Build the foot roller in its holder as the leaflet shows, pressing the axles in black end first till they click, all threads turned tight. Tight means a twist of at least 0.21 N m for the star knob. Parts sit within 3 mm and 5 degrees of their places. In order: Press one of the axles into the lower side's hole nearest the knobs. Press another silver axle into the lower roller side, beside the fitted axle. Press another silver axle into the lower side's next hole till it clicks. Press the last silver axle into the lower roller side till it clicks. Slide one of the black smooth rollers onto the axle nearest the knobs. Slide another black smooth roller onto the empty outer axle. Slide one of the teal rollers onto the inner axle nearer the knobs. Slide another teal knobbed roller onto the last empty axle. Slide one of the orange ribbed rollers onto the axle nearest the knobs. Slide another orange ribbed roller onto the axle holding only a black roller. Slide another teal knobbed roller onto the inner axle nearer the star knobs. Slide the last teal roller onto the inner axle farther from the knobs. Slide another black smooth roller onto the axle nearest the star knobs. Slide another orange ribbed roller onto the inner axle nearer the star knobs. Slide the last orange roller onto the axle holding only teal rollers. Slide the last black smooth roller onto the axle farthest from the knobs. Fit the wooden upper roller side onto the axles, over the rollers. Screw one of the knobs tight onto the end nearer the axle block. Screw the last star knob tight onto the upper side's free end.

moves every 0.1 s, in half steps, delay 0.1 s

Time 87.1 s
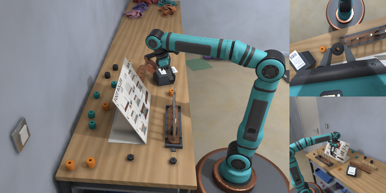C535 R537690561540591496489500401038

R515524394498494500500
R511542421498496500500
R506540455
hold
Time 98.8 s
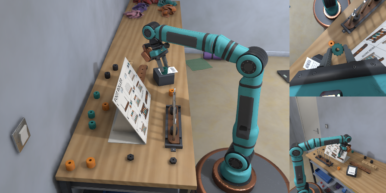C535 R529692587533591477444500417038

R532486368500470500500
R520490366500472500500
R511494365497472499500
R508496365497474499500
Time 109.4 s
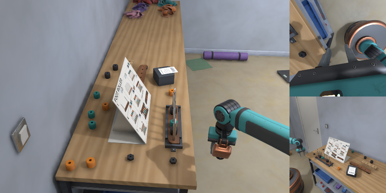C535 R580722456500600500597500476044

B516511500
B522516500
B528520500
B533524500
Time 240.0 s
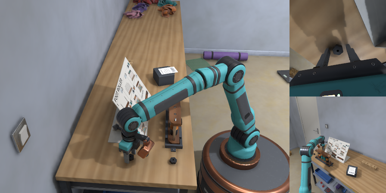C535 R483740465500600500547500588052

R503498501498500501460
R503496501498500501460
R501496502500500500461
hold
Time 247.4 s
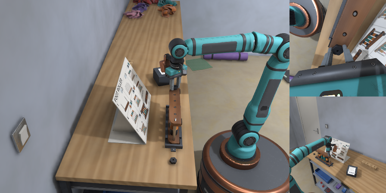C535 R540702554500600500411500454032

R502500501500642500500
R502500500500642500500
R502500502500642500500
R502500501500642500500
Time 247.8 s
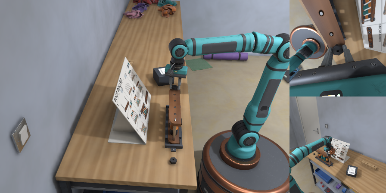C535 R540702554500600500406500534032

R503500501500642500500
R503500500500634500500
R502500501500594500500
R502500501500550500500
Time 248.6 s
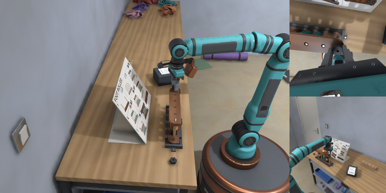C535 R540702555500600500473500596032

R502500501500500500510
hold
hold
R504498501500498500500
R504496501500474500500
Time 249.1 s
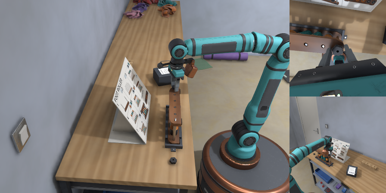C535 R540702555500600500473500596042

R502498501500432500500
R503498499500394500500
R503498499500372500500
R503498499500364500500
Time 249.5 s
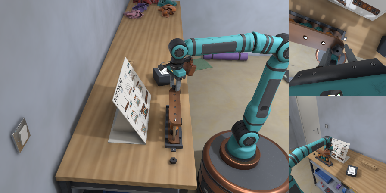C535 R540702555500600500445500583042

R503498500500362500500
R503498501500362500500
R503498501501362502500
R502498500500362502500
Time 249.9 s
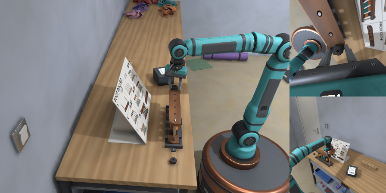C535 R540702555500600500402500519042

R502498500500364502500
R502500500500364500500
R502500501500364500500
R503498500500362500500
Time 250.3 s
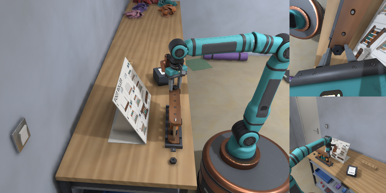C535 R540702555500600500418500442042

R503498500500362500500
R503498501500362500500
R503498501500362500500
R502498502500362500500
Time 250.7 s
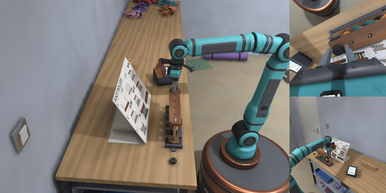C535 R540702555500600500485500401042

R502498500500362500500
R502498501500362500500
R503500499500364500500
R503498500500364500500
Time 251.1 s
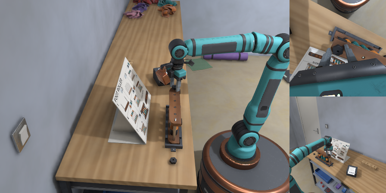C535 R540702555500600501561501421042

R503498500499362498500
R503498501499362498500
R503500501500362500500
R502500500500362500500
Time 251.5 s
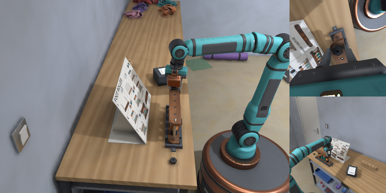C535 R540703555500600500599500489042

R502498500500362500500
R502498501500386500500
R502498501500430500500
hold
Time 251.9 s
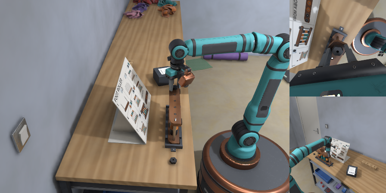C535 R540703555500600500578500562042

hold
hold
hold
R503498500500500500460
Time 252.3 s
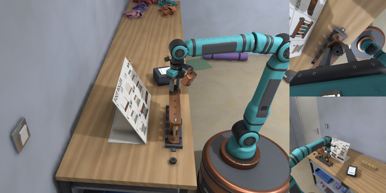C535 R540703555500600500569500572042

R503498500500500500460
R503498500500500500464
R503498500
R503498500500508500500
R503498500500544500500
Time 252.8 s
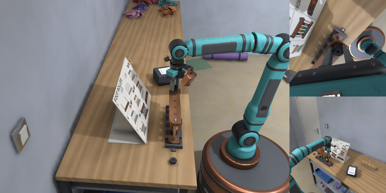C535 R540703555500600500569500572032

R503498500500588500500
R503498500500620500500
R503498499500632500500
R503498499500636500500
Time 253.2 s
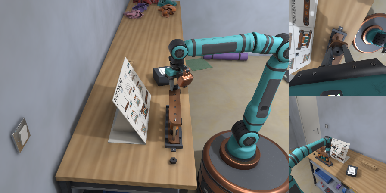C535 R540703555500600500592500539031

R502498500500638500500
R502498500500638500500
R502498500500638500500
R502498499501638502500
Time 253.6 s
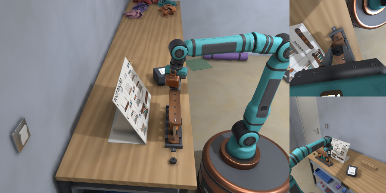C535 R540703555500600500592500462031

R502498499501638502500
R503498500499638501500
R503498499499638502500
R502498501500638500500
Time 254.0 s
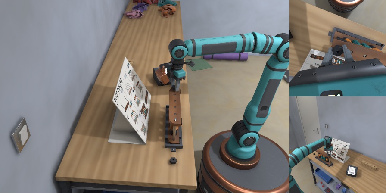C535 R540703555500600500536500407031

R502498500500638500500
R502498500500638500500
R502498500500636500500
R502498499500636500500
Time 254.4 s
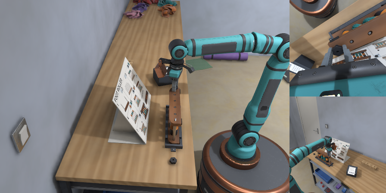C535 R540703555500600500458500409031

R503498500500638500500
R503498500500638500500
R502498501500638500500
R502498501500638500500
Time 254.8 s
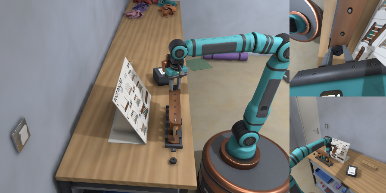C535 R540703555500600500405500468031

R502498500500638500500
R502498500500638500500
R502498501500638500500
R503498501500638500500
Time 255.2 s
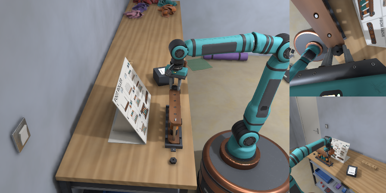C535 R540703555500600500411500546031

R503498500500630500500
R503498500500592500500
R502498501500550500500
hold
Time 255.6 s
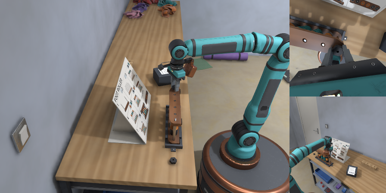C535 R540703555500600500465500594031

hold
hold
hold
R502498501500500500511
hold
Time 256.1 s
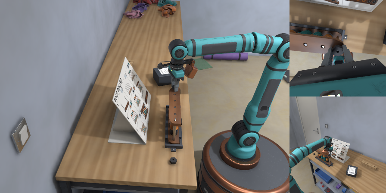C535 R540703555500600500472500596031

hold
hold
R504496499500476500500
R504496499500434500500
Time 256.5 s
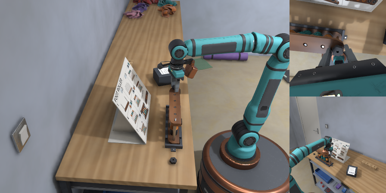C535 R540703555500600500472500596042

R502498501500394500500
R502498501500372500500
R502498501500364500500
R503498500501362501500
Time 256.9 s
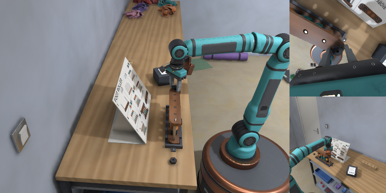C535 R540703555500600500430500572042

R502498499501362502500
R502498499501362502500
R502498500500362500500
R502498500500362500500
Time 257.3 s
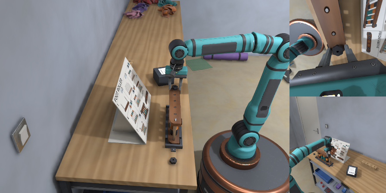C535 R540703554500600500400500499042

R502498500500362500500
R502496501500364500500
R504496501500364500500
R503498500500362500500
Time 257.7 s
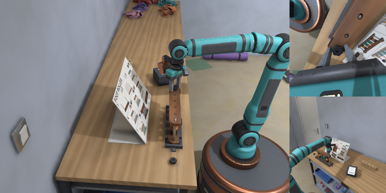C535 R540703555500600500432500427042

R503498501500362500500
R503498501500362500500
R502498500498362500500
R502498500498362500500
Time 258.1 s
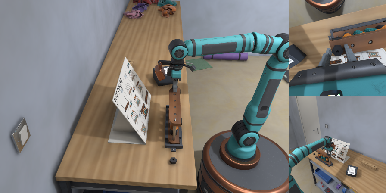C535 R540703555500600501505501400042

R502498501500364500500
R502498501500364500500
R503496500500362500500
R503498500500362500500
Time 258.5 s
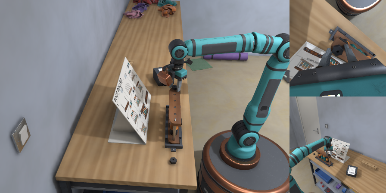C535 R540703555500600500575500434042

R503498501500362500500
R503498501500362500500
R502498500500362500500
R502496500500364500500
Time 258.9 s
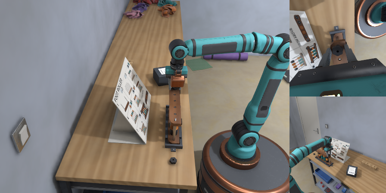C535 R540703555500600500600500509042

R502498501500388500500
R502498501500430500500
hold
hold
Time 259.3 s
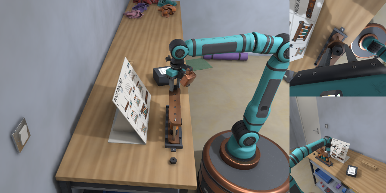C535 R540703555499600500572501569042

hold
hold
R503496500500500500460
R503496500500500500460
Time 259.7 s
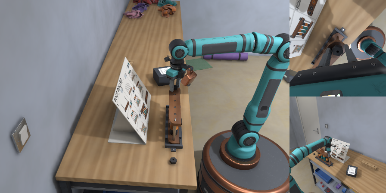C535 R540703555500600500570500572042

R503498500500500500467
hold
R503498500500508500500
R503498500500544500500
R503498500500588500500
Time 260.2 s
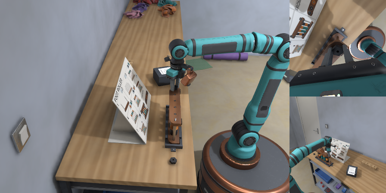C535 R540703555500600500570500571032

R503498500500620500500
R503498499500632500500
R503498499500636500500
R502498500500638500500
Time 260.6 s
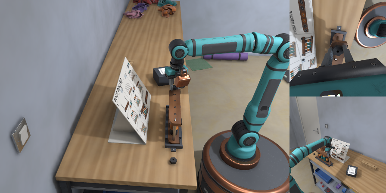C535 R540703555500600500598500521032

R502498500500638500500
R502498500500638500500
R502498499500638500500
R502498499500638500500
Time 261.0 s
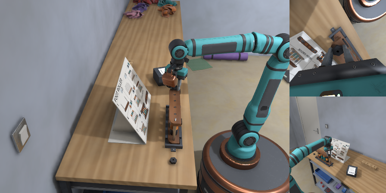C535 R540703555500600500583500444032

R501498499499638501500
R503498499499636502500
R502498501499636502500
R502498500500638500500
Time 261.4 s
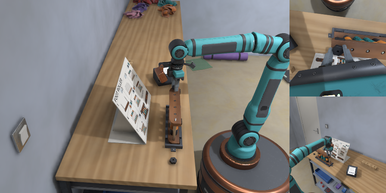C535 R540703555500600500517500401032

R502498500500638500500
R502498500500638500500
R502498499500638500500
R502498499500638500500
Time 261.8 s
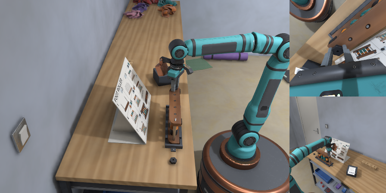C535 R540703555500600500441500420032

R503498500500638500500
R502498501500638500500
R502498501499638502500
R502498500500638500500
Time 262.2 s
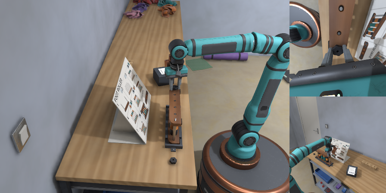C535 R540703555500600500401500487032

R502498500500638500500
R502498499500638500500
R502498499500636500500
R503498500500630500500
